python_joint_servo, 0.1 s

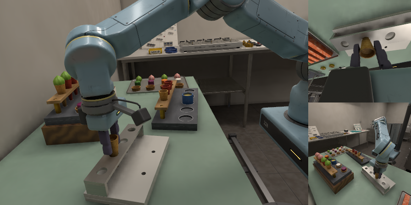R joints -12 54 25 63 -44 79 26, 659 262 942, -1 0 -100, -22 -97 0, 31. Torso joints 507. Base. Camera 531 637 1186, 6 -93 -37, -100 -3 -8
arm.servo_j([-0.213, 0.948, 0.428, 1.096, -0.763, 1.387, 0.454])
arm.gripper.move(0.031)
torso.move(0.507)
base.move(0.000, 0.000, 0.000)

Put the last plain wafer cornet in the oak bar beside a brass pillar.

pass
